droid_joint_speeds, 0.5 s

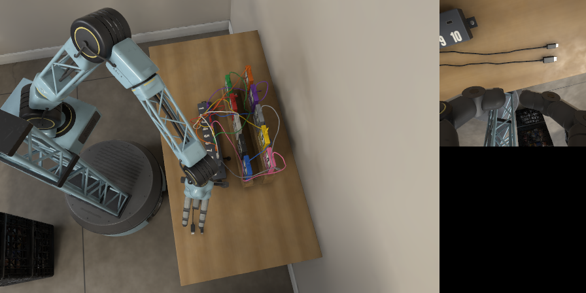R joints 58 40 -44 104 28 53 49, 29 -632 198, -7 7 -99, -96 -28 5, 16, tips 0 -21 158, 30 125 157, 0 18 160, -30 125 157. Torso joints 514. Base. Camera -185 -817 1420, 32 14 -94, 39 -92 0

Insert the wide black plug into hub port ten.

[0.27, -0.07, 0.31, 0.07, -0.33, -0.31, -1.20, 0.89, 0.000, 0.000, 0.000, 0.000, 0.000, 0.000, 0.000, 0.000, 0.000, 0.000, 0.000, 0.000, 0.000, 0.000, 0.000, 0.000]
